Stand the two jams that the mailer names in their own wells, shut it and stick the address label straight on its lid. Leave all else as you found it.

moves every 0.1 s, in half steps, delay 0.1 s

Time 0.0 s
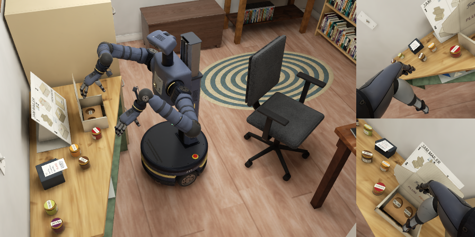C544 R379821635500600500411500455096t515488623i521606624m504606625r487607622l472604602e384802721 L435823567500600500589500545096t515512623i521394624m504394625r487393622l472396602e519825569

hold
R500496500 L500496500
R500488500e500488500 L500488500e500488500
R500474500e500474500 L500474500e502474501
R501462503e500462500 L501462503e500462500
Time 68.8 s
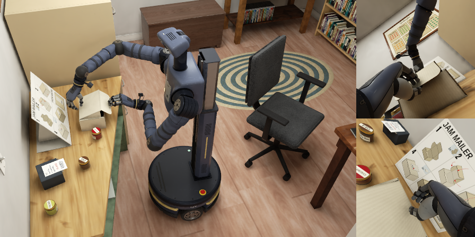C544 R351848636510599510428514432018t515530624i521563626m504563625r487564622l472566610e407796716 L396852651407534485534594505012t515467625i521440626m504440625r487439622l472437609e467865580

L480462495500500496500e477486498
L478464494500500496500e482490500
L478468496502500496500t499499499e484490501
L478472496m501499500e480484499
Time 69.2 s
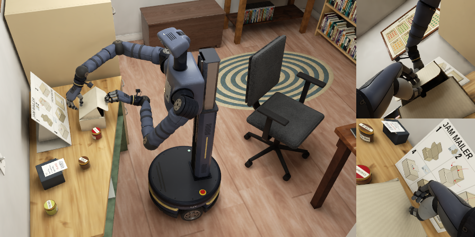C544 R351847636510599510428514432017t515531624i521563626m504563625r487564622l472566610e407796716 L392845650408537485537593506013t515468625i521440626m504440625r487439622l472437609e462863580

L480480495e476482495
L487490496e478484494
Rt501498501 L492496498m500499501e483486494
Lt500497500e490492497
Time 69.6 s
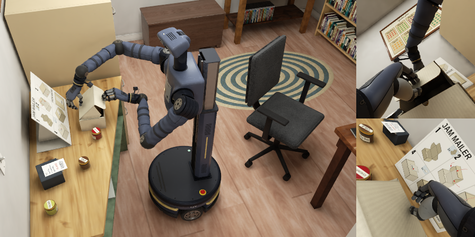C544 R351847636509599510428514432016t514532624i521563626m504563625r487564622l472566610e407795716 L389842650408537486537593506014t515468624i521440626m505440625r487439622l472437609e458859579

Rt501497501 L498500499
hold
Rt502496501 Lt500496499m499499500
hold
Rt502495501 L496504498499500502500m499500500
L495508497497500505500
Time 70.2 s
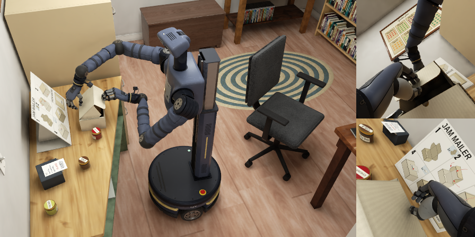C544 R351847636509599510428514432016t514532624i521563626m504563625r487564622l472566610e407795716 L389842650408537486537593506013t515467624i521440626m504438625r487439622l472437609e458859579

L493508497498500508500
Rt502494502 L493508497498500508500
L493510497499500506500m500501500
L493510497499500506500m501501500
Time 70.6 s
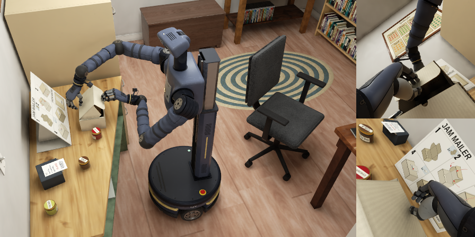C544 R351847636509599510428513432016t514532624i521563626m504563625r487564622l472566610e407795716 L388843649406532485532595504013t515467624i521440626m503439625r487439622l472437609e457859578

Rt503493501 L493508497498500508500m501502500
Rt503493501 L491508496498500508500
Rt503493501 L492508498498500508500t500496499
L492508498498500508500
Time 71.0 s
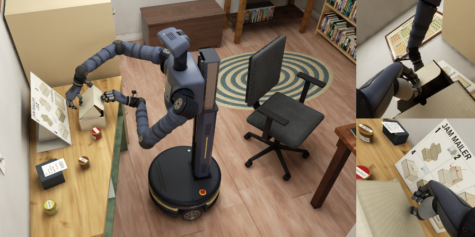C544 R351847636509599510428513432017t515531624i521563626m504563625r487564622l472566610e407795716 L387845649405526485526597503013t515467624i521440626m504439626r487439622l472437609e457859578

Rt503493501 L492508498500500509500
Rt503492502 L492508498499500506500
R504506502 L492506498499500506500
L492506498498502508500
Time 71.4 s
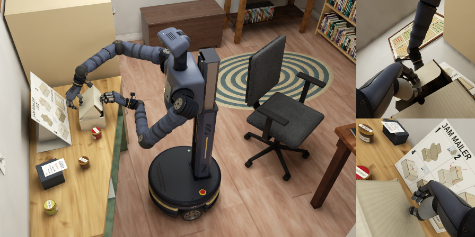C544 R351847636509599510428513432017t515531624i521563626m504563625r487564622l472566610e407795716 L385846649403521484520598503013t515467624i521440626m504439626r487439622l472437609e457858578

L492506498498502508500
L492506498498500508500t500496499
L492506498499500506500m499501500
Rt503491501 L494504499499500506500m499501499
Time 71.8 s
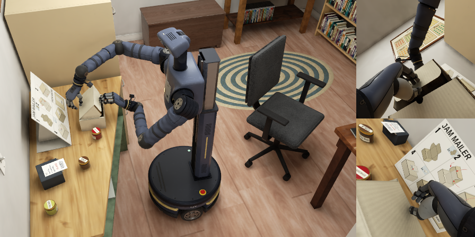C544 R351847636509599510428513432017t515531624i521563626m504563625r487564622l472566610e407795716 L384846648402515485515599502012t515467624i521440626m504440626r487439622l472437609e456858578

hold
L498502499
hold
R504506500 Lm501499501
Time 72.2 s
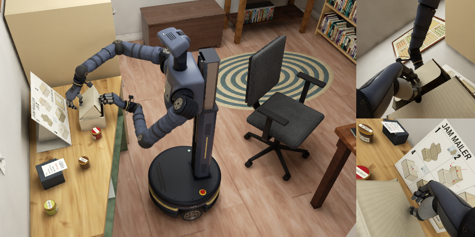C544 R351847636509599510428513432018t515530624i521563626m504563625r487564622l472566610e407795716 L384847648402513485513599501011t515465624i521440626m504440625r487439622l472437609e456858578

Lt500498500
hold
L498500499501500498500t501500500i500505500m500503501r500505500l500504500
L499494497503500484500t500501500i500506500m500505500l500505500
Rt503492502 L501492498506500469500i500507500m500505500r500506500l500505500e503502493
R506508501 L501496498506500465500i500507499m500505500r500506500l500505500
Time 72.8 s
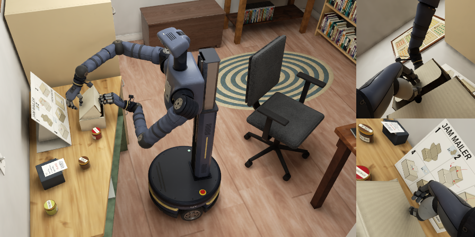C544 R351847636509599510428513432018t516530624i521563626m504563625r487564622l472566610e407795716 L384846648403521485521598503007t515466624i521444626m504445625r487443622l472441609e457858577

L501504498505500467500m500504500l500505500
R508508502 L501510498504500473500t501491497i500504498m500500499e501502503
R508508502 L501512498503500479500t501489497i500503498m500499499e493496501
R508508502 L504512500502500486500t501490497i500503499m500499500e491492500
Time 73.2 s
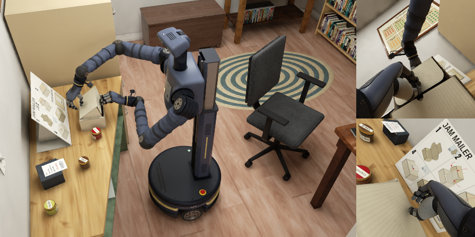C544 R351848636509599510428513432019t516529625i521563626m504563625r487564622l472566610e407796716 L384848648411542486542591507000t515463623i521452624m504449624r487449622l472447609e457858577

R510510503t502493501 L506510501t501491498e493492501
R510512503t502494501 L508508502499500497500i499504499e497496501
R510512503 L510506503t502490497i499505498m500501500e501502503
Lt501498500i500501500m500500501
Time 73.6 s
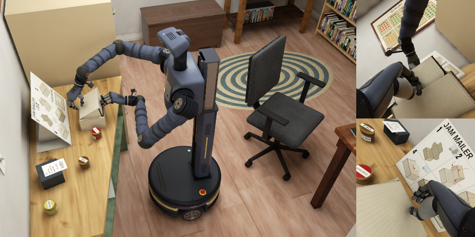C544 R352848637509599510428513432017t515531624i521563626m504563625r487564622l472566610e407796717 L386851648413547486547588507000t515460623i521451625m504449624r487449622l472447609e456858577

R506510501 Lt501500500m500499501
Li500501500
R504510502 L499500502m499500500
Lt501498499
Lt501497499
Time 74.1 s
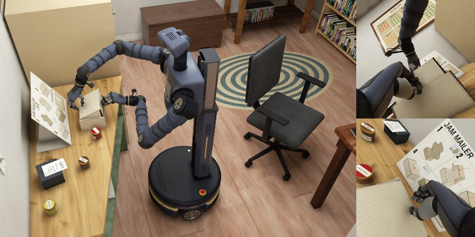C544 R353849637509599510428513432018t515530624i521563626m504563625r487564622l472566610e407796717 L387851649413547486547588507000t515462623i521451625m504449624r487449622l472447609e456858577

hold
R505510503496502503500t502492502 L502500501t501499500i500498500m501498501r500498500l500498500
R507510503492502507500 L506500501t501502501i500492501m501494501r500494500l500494500
R509510504488500512500 L512500503t500504501i500490501m500492501r500492500l500494500
R510510507484500515500 L518498504i500492500l500493500
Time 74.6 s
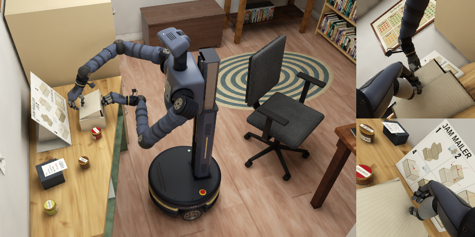C544 R353849637506600506427508432018t515530625i521563626m504563625r487564622l472566610e409797721 L387851649413547486547588507001t515462624i521447625m504446625r487445622l472443609e457858578

R511510505483500516500t502493501 L524494505m500496500
R511508505485500517500 L526492506t500501500
R510510503487500514500t501495500 L521492503
R506512501489500508500 L514494502
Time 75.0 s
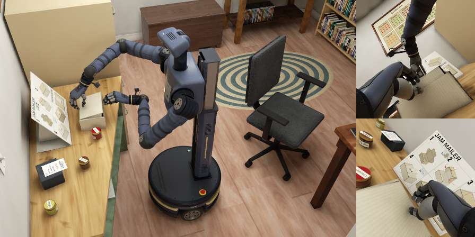C544 R354849637492600494427490432019t515529625i521563626m504563625r487564622l472566610e413800728 L393849650413547486547588507010t515465624i521441625m504440625r487440622l472438609e458859578

R504510500493500505500 L508496502
hold
Rt502496501
hold
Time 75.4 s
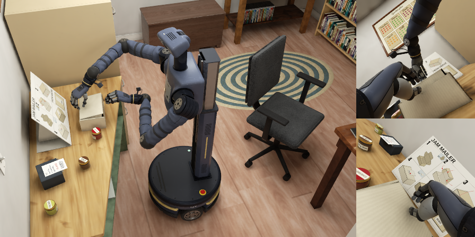C544 R354849637490599490427486433019t514529624i521563626m504563625r487564622l472566610e414801730 L394849650413547486547588507010t515465624i521441625m504440625r487440622l472438609e459860579

hold
R508498502504500497500t501503500i500494499m500496500r500495500l500494500e498486499 L502494501t500506500i500494500m500494500r500494500l500494500
R518486504506500492500t501504500 L505486503
R540480508513500486500t500504500i500494500m500495500r500495500l500494500 L516476503t500505500e495494506
R562482514518500480500t500504500i500496500m500495500r500495500l500494500 L527472500e498494504
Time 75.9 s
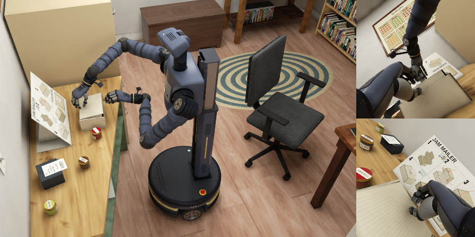C544 R357847638494600494427491432012t515532624i521558625m504560625r487560622l472560610e414797730 L395847650413547486547588507020t515470624i521436625m504435625r487435622l472433609e458859579

R569486518522500477500t500504500i500496500m500495500r500495500l500494500 L534480474500498500500e506502483
R561492516521500479500t500504500i500495500m500495500r500495500l500495500 L532490442501494498500e511508454
R542506509513500486500t500504500i500496500m500495500r500495500 L511494403501492498500e512504424
R522520504506500492500t500505500m500496500 L486494376502488496500e512496401
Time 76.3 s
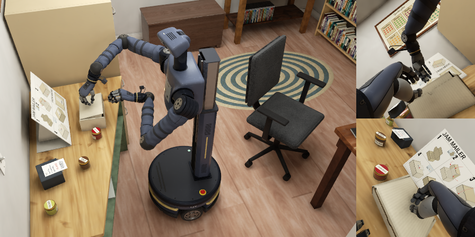C544 R371845642508599508427511433002t515536624i521553626m504554625r487554622l472554610e414793730 L401843643414548485547588508022t515471624i521435625m504434625r487435622l472432609e460860570

R512528503t500505500 L467496362502486496500e514486393
R508528502t499505500 L456500361502484496500e517480395
R506524501t500505498i499497499m500498499 L450504363499484497500e522476399
R504518502t501511496i499493498m500497499 L448508364499484497500e524472407
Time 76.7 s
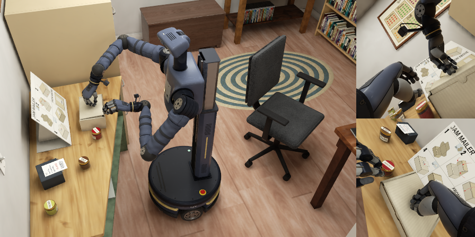C544 R373850643510599509427514433000t515540625i521551626m504550625r487551622l472553610e414795730 L394843613417551476549586514022t515471624i521435625m504434625r487435622l472432609e463856548

R502512501t502517493i499489496m500495498 L442512366502484496500e526468413
Rt502518493 L440514367502484496500e526466422
L440514367502486496500e527464431
Rt503515494m501497498 L439514369502486496500e525464439
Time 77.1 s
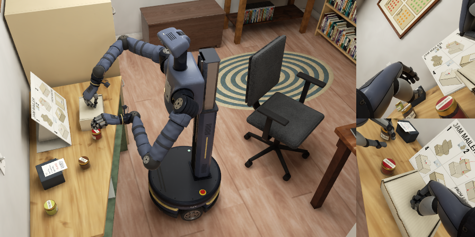C544 R374852643510599509427514433000t514543624i521550626m504549625r487551622l472553610e414796730 L382846584421553468549585520022t515471624i521435625m504434625r487434622l472432609e469849531

Rt502507498i499495498m501499500 L437516368502486496500e520466450
Rt501500499i500498499m500501500 L436518370501486498500e515470459
L440522380499488497500e508474470
Rt500502499 L444524395500490496500e502480481
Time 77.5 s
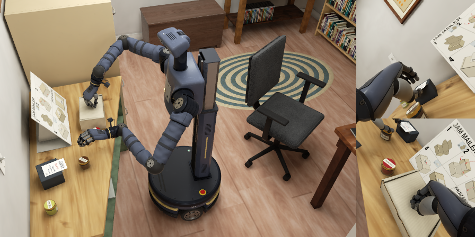C544 R374852643510599509427514433000t515541624i522551625m504549625r487551622l472553610e414796730 L369849556426555461548584526022t515471624i521435625m504434625r487434622l472432609e472842521

Ri500499500 L456520426501492498500e496488494
L469516458
L483512485
L493506497
